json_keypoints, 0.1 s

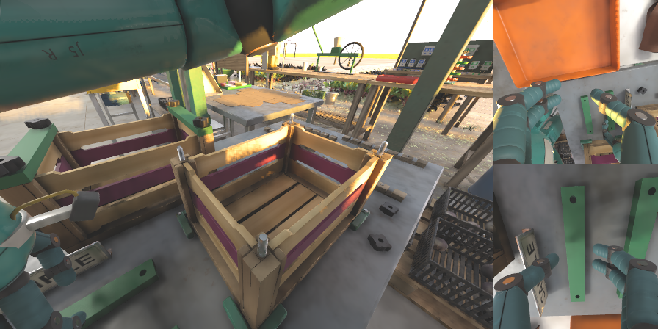R 377 38 57, 0 1 -100, -99 13 0, 45, tips 0 -32 146, 12 31 147, -12 30 147. L 299 329 252, 0 0 -100, 93 -36 0, 39, tips 0 29 145, 12 -27 146, -12 -28 147. Base. Head -46 34. Camera 169 -64 300, 58 -59 -56, -72 -70 0
{"right": {"points": [377.3, 37.3, 177.1, 409.2, 34.0, 57.0, 344.5, 42.3, 57.3], "thumb": [0.0, -31.7, 145.5], "index": [11.5, 30.8, 146.8], "middle": [-11.5, 30.4, 146.5]}, "left": {"points": [298.1, 328.7, 371.9, 326.2, 318.1, 252.0, 270.9, 339.7, 251.8], "thumb": [0.0, 29.0, 145.1], "index": [11.5, -27.5, 146.2], "middle": [-11.5, -27.6, 146.8]}, "base": [0.0, 0.0, 0.000], "head": [-0.802, 0.597]}

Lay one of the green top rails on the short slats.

{"right": {"points": [377.3, 37.5, 150.4, 403.7, 34.9, 30.3, 350.1, 42.1, 30.5], "thumb": [0.0, -23.7, 145.5], "index": [11.5, 22.8, 146.8], "middle": [-11.5, 22.4, 146.5]}, "left": {"points": [298.1, 328.8, 372.0, 326.4, 318.1, 252.1, 270.9, 339.8, 251.9], "thumb": [0.0, 29.1, 145.1], "index": [11.5, -27.6, 146.2], "middle": [-11.5, -27.7, 146.7]}, "base": [0.0, -0.1, 0.000], "head": [-0.799, 0.598]}
